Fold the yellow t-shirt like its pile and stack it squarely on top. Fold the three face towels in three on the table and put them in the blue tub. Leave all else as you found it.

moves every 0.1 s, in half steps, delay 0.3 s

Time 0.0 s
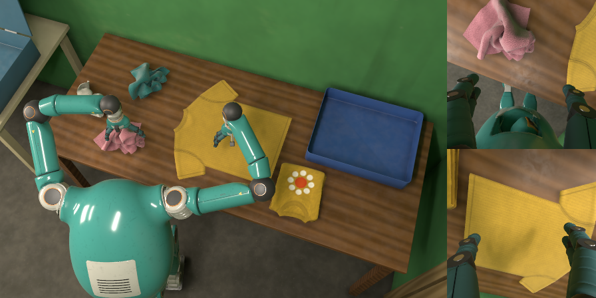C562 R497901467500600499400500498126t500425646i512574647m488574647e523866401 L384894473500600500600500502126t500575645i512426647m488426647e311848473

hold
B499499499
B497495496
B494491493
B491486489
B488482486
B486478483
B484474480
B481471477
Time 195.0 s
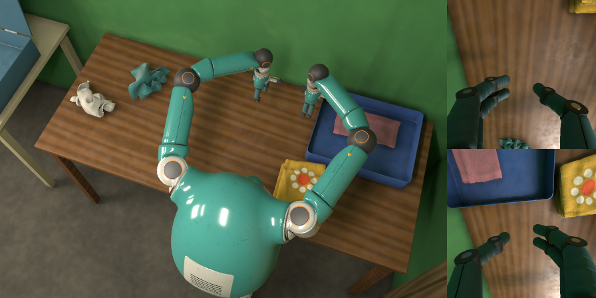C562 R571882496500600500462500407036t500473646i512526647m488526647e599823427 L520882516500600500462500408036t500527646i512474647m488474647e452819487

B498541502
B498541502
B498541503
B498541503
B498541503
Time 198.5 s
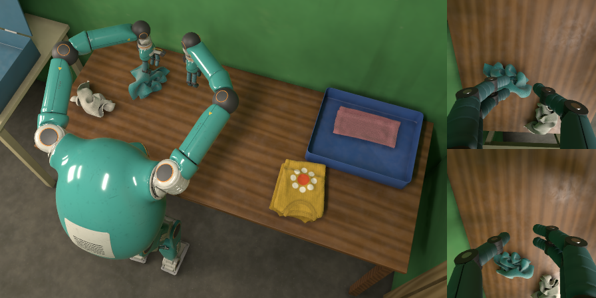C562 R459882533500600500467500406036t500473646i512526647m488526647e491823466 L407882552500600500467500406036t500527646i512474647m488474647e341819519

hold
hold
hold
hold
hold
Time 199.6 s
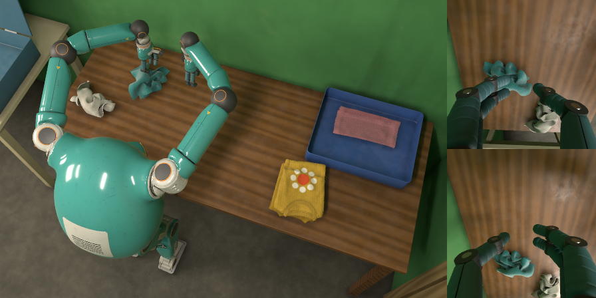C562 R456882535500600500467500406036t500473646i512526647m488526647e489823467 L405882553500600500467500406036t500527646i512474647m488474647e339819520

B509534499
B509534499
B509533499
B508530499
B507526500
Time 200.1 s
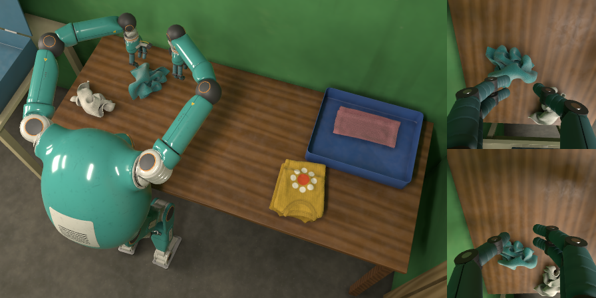C562 R442882544500600500467500406036t500473646i512526647m488526647e476823476 L391882563500600500466500406036t500527646i512474647m488474647e326819529

B506521500
B504515500
B502508499
hold
hold
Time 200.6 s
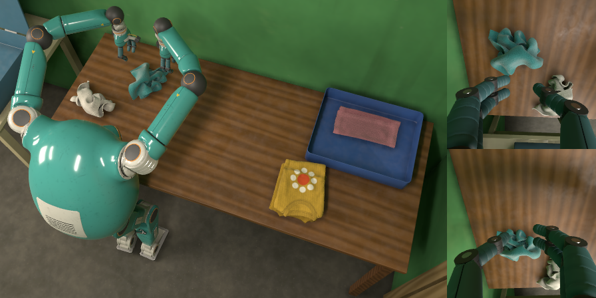C562 R430882553500600500466500406036t500473646i512526647m488526647e463823485 L379882572500600500466500406036t500527646i512474647m488474647e313819539

hold
hold
hold
hold
hold
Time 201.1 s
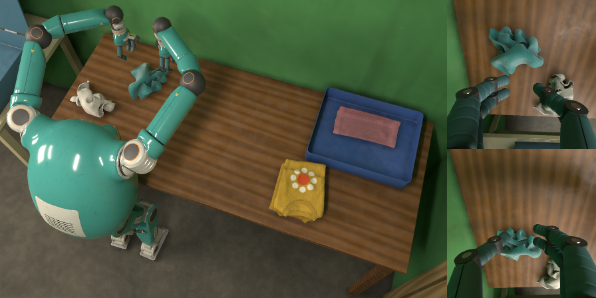C562 R430882553500600500466500406036t500473646i512526647m488526647e461823486 L378882572500600500466500406036t500527646i512474647m488474647e312819540

R490504498500502500500 L495504504500484500500
R479508497 L487508509500468500500
R473510496500502500500 L483510511500462500500
R475510495500504500500 L485510510500462500500
R478510495500504500500 L486510512500460500500
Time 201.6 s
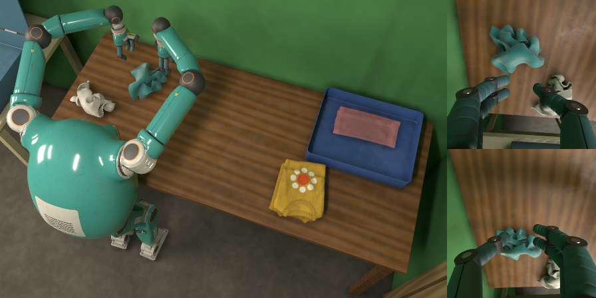C562 R428883553500600500466500406036t500473646i512526647m488526647e461823486 L377883572500600500473500404036t500527646i512474647m488474647e312819540

R476510497500504500500 L486510512500460500500
R475510495 L485510510500462500500
R475510495500502500500 L485510510500462500500
R475510495500504500500 L485510510500462500500
R476510497 L486510512500462500500
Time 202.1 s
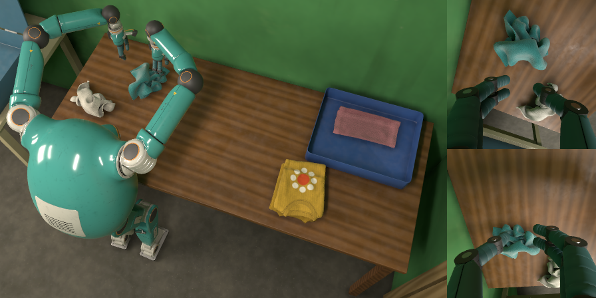C562 R422886552500600500463500407036t500473646i512526647m488526647e459824487 L373885576500600500510500400036t500527646i512474647m488474647e309820540

R476510497500504500500 L486508512500462500500e496494498
R475510495 L485508510501462502500
R475508495500502500500 L487508509503462500500
R475510495500504500500 L485512510500462500500
R476510497500504500500 L485510510500462500500
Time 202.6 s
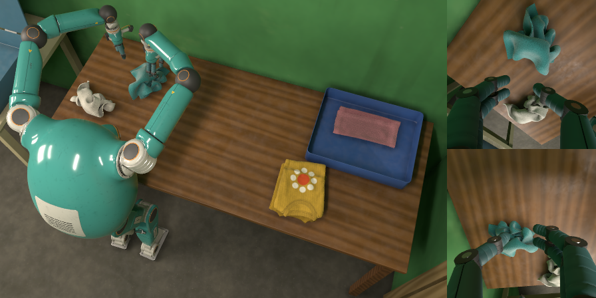C562 R414888551500600500460500408036t500473646i512526647m488526647e457824490 L369888579500600500547500412036t500527646i512474647m488474647e307819540

R476510497 L486510512500462500500
R475508495500504500500 L486510512500462500500
R475510495 L485510510500462500500
R475510495500502500500 L485508510502462499500
R475510495500504500500 L485510510500462500500
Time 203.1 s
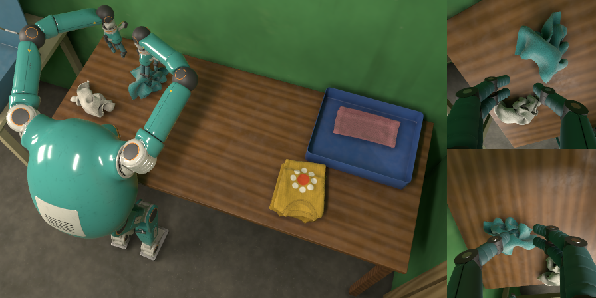C562 R408891550500600500458500409036t500473646i512526647m488526647e454825491 L365891581500600500573500431036t500527646i512474647m488474647e305820540

R476510497 L485510510500462500500
R476510497500504500500 L486510512500462500500
R475510495 L486508512500462500500e497494497
R475508495500502500500 L485510510501462502500
R476508497500504500500 L487508509501462502500
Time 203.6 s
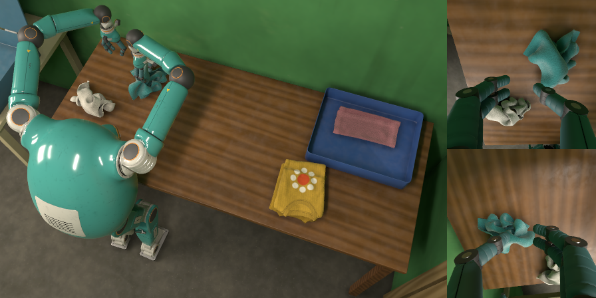C562 R401893549500600500455500411036t500473646i512526647m488526647e451826493 L361893584500600500592500462036t500527646i512474647m488474647e304821541

R476510497 L485510510500462500500
R476510497500504500500 L486510512500462500500
R476510497 L488510510500466500500
R485506497 L492506506500478500500
hold
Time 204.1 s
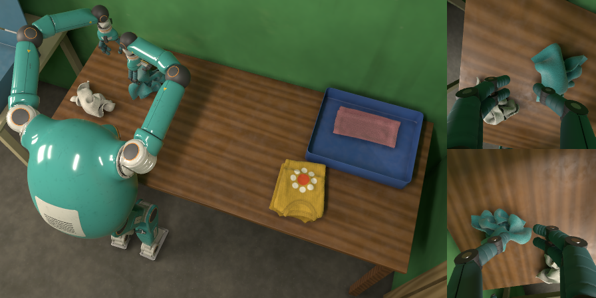C562 R395896548500600500452500412036t500473646i512526647m488526647e447826495 L358896587500600500600500497036t500527646i512474647m488474647e303820541

hold
hold
R495506497503488495500t500501500i500499500m500499500 L504506499t500497499i500502499m500502499
R491512492508474488500 L508510501t500493498i500505499m500505499
R487514490510468484500 L513512502500498500500t500497500i500502500m500502500
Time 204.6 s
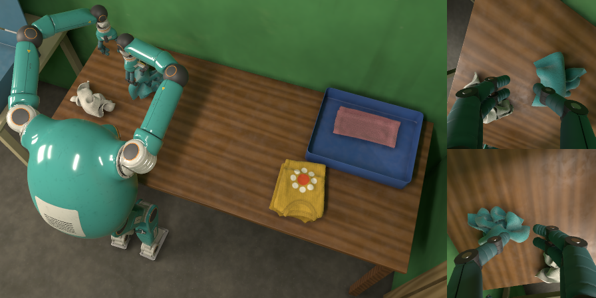C562 R392897547500600500451500413036t500473646i512526647m488526647e445827496 L356897588500600500600500510036t500527646i512474647m488474647e302821541

R488512492510468484500 L513512502t500496499i500503500m500503500
R488512492510468484500 L511514501t500503501i500499501m500499501
R489512491510466484500 L511514504
R489514491508466485500 L511512504
R489514491508468485500 L511512504502498499500i500499500
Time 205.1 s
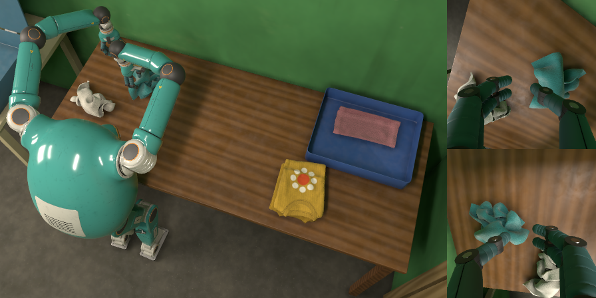C562 R390900545511599509474511404034t500474646i512525647m488525647e442826497 L359900588500600500599500511027t500522645i512478646m488477646e305823541

R489514491510468484500 L513514502
R489512491510468484500e479486503 L510514502500498500500
R488512492510468484500 L510512502
R488512492510468484500 L510512502
R489516491508468485500 L513514502
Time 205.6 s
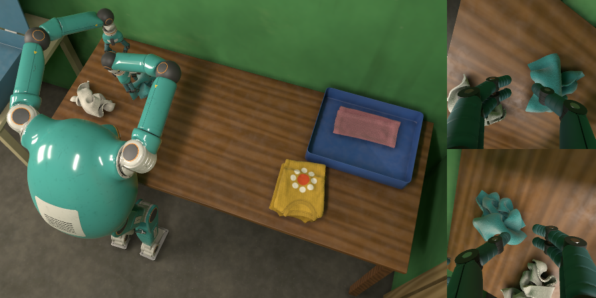C562 R387903543521595522507521403034t500474646i512525647m488525647e439824498 L362903589500600500599500512032t500525646i512476647m488476647e308825542

R489514491508468485500 L513512502500498500500
R491514489510468484500 L513512502
R489512491510468484500 L510514502
R489512491510468484500 L510514502
R489512491510468484500 L511512504500498500500
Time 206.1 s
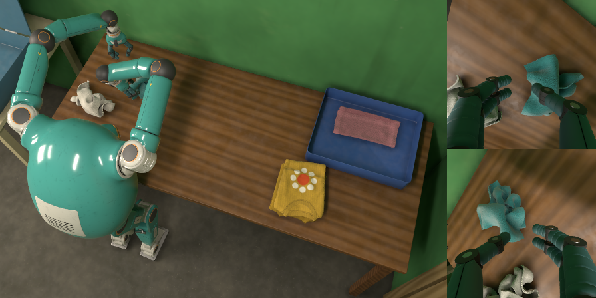C562 R384907541525589537539526412034t500474646i512525647m488525647e434822499 L365907590500600500599500513032t500525646i512476647m488476647e312828542

R489514491510468484500 L513512502
R489514491508468485500 L513512502
R491514492508470485500 L510514502
R491516492510470484500e477496504 L511514501500498500500
R486534499510472478500 L513520502
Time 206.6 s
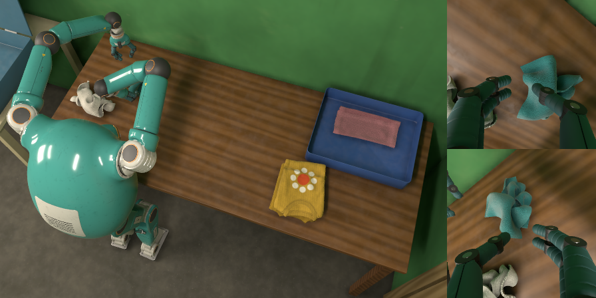C562 R381910539524581553567525430034t500474646i512525647m488525647e429822500 L368910591500600500599500514032t500525646i512476647m488476647e315831542

R481550506509476474500 L517526501
R478558508509480474500 L518530503502498499500
R480558507511480472500 L517532501
R480558507511478472500 L518532500
R480552507510480475500 L518528500500498500500
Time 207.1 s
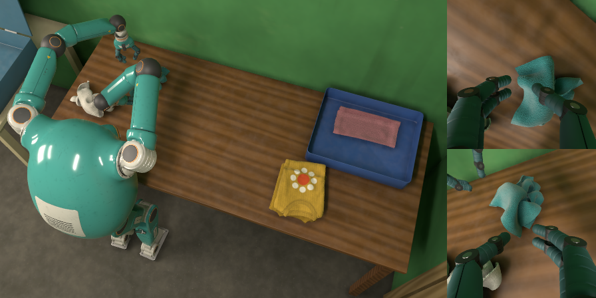C562 R377919539524572565586515452034t500474646i512525647m488525647e420825502 L371915591500600500599500515032t500525646i512476647m488476647e319836542

R488534505505488485500 L511518501
L503506500
hold
hold
L500500500
